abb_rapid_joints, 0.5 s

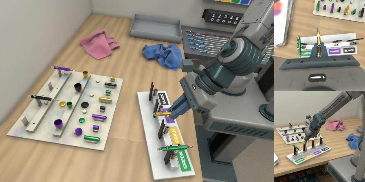R joints -52 6 7 133 -47 28 82, 340 313 945, 46 12 -88, 26 -96 1, 11. Torso joints 453. Base. Camera 441 654 1341, 3 -72 -70, -99 -13 9
MoveAbsJ [-51.8,5.8,6.8,132.6,-46.9,28.1,82.4], vmax, fine, tool0;
g_MoveTo 10.5;
Set_torso [452.8];
Set_base [0.0,0.0,0.0];

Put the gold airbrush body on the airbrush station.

MoveAbsJ [-53.2,7.9,6.1,134.4,-52.9,25.9,89.7], vmax, fine, tool0;
g_MoveTo 0.0;
Set_base [-0.1,0.0,0.0];
